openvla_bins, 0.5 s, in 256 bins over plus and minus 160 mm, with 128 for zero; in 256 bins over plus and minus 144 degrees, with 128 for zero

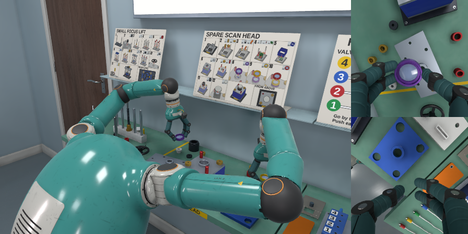R 292 217 866, 0 94 35, 100 -2 7, 15, tips 0 -16 145, 12 16 147, -12 16 146. L 16 85 1188, 17 91 37, -84 33 -44, 36, tips 0 26 145, 12 -26 146, -12 -27 146. Base. Camera 651, 0 -94 -34

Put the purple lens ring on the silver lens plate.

128 128 128 128 128 128 30 128 128 128 128 128 128 128 128 128 175 140 33 129 137 136 43 128 128 128 128 128 128 128 128 128 128 128 128
